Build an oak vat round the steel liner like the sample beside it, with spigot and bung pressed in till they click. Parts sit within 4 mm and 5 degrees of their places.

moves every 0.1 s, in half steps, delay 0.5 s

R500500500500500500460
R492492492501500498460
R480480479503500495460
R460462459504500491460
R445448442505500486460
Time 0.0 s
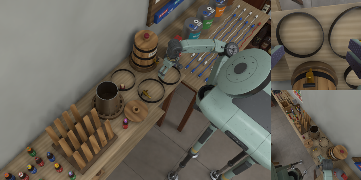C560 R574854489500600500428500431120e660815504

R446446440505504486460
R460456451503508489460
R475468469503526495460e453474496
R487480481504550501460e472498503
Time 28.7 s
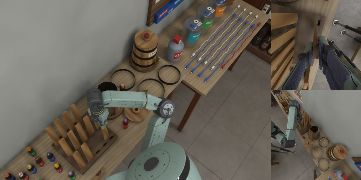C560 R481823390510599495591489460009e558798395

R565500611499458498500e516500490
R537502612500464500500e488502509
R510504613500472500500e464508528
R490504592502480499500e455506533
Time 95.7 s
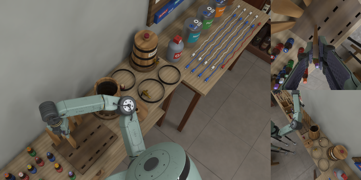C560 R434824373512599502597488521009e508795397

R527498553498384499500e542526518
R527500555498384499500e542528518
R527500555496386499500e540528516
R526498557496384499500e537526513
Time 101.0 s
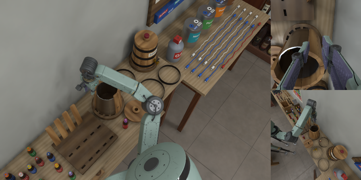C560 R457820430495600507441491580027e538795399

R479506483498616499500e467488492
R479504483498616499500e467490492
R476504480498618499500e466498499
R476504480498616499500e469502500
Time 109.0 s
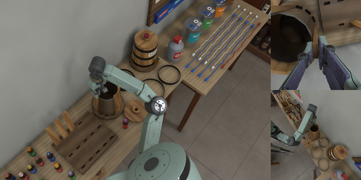C560 R467825429493600496420492440009e546808404

hold
hold
R500500500500500500517
hold
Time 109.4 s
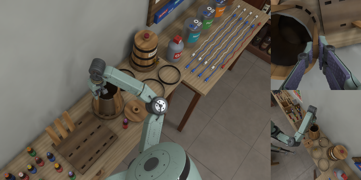C560 R467828429493600496420492440009e547809405

hold
hold
hold
hold
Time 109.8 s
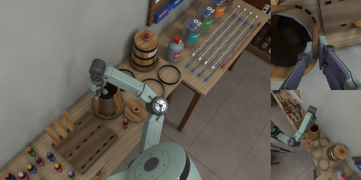C560 R467829429493600496420492440009e547810405

R500498500
R500480500
R502460499
R498458499500504500500
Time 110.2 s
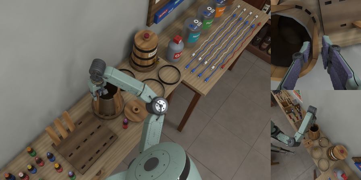C560 R467829429493600496420492440027e547810405

R493466496500512500500
R487480491498536501500
R482488488498562501500
R477496485498590501500
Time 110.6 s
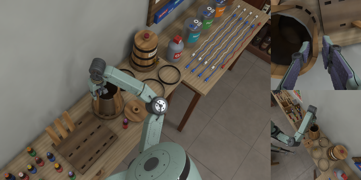C560 R467826429492600496420491440027e546809404

R472498483500608500500
R472500481498618501500
R472502481498618501500e491468482
R474502482498618501500e482490496
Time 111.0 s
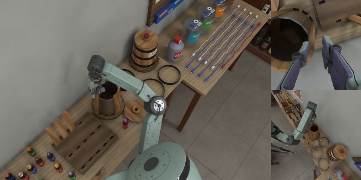C560 R465820428492600496411491455027e544804403

R472504483500618500500e474498503
R474504482498618501500e470496504
R474502480498620501500e465494501
R474502482500620500500e462490498
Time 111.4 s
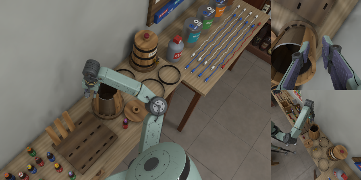C560 R459820424492600503408491538027e543795398

R474504482499620498500e457496501
R474502480498618499500e458490497
R474504480498618499500e461486492
R472502481499620498500e461490492
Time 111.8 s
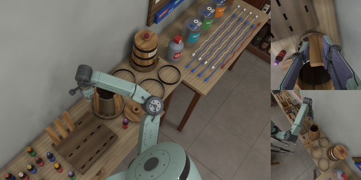C560 R454820420497600508467492594026e537794398

R472502481499620498500e460498498
R470504479499620498500e461502500
R469504477499618498500e463502500
R462504473499620498500e462504498
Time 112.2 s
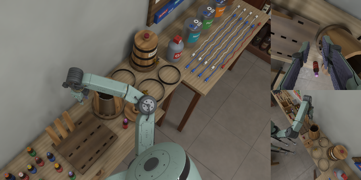C560 R449821417504600506539493592027e531793398

R455502471499620498500e460504496
R447502465499610498500e455502494
R442502462499594498500e452502492
R444502461501562498500e454502490
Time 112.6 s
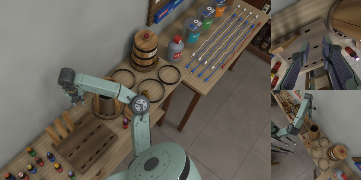C560 R442822412509600500597491522026e520792397

R452502469502532499500e460502490
R470500481
R490500494
R500500500500500500500
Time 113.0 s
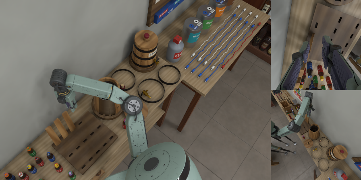C560 R433822406508599493588490454026e513792396

hold
R500504500500500500494
R504518499499500498500
R507532496497500497500
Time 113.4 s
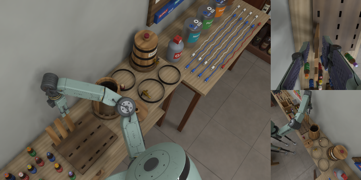C560 R425822401507599492576490436027e505793394

R507540496497500495500
R505538497498500494500
R503526497499500496500
hold
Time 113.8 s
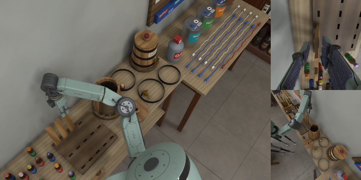C560 R425823401507599492576490436023e505793394

hold
R500498500500500500479
hold
hold
